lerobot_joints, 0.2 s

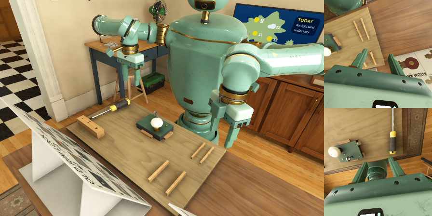R joints 113 37 -85 115 -118 120 39, 424 -134 183, 1 0 -100, -2 -100 0, 59. L joints 135 53 -117 98 143 -106 43, 502 309 189, 1 -1 -100, 50 86 -1, 60. Torso joints 232. Base. Camera 938 426 551, -66 -50 -56, -62 78 4
{"right_j1.pos": 113.1, "right_j2.pos": 37.4, "right_j3.pos": -84.7, "right_j4.pos": 115.4, "right_j5.pos": -118.0, "right_j6.pos": 119.7, "right_j7.pos": 39.2, "right_grip.pos": 54, "left_j1.pos": 134.6, "left_j2.pos": 53.0, "left_j3.pos": -116.6, "left_j4.pos": 97.7, "left_j5.pos": 142.8, "left_j6.pos": -105.9, "left_j7.pos": 43.2, "left_grip.pos": 55, "t1.pos": 232.2, "forward.pos": 0.0, "left.pos": 0.0, "turn_left.pos": 0.0}

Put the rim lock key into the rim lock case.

{"done": true}
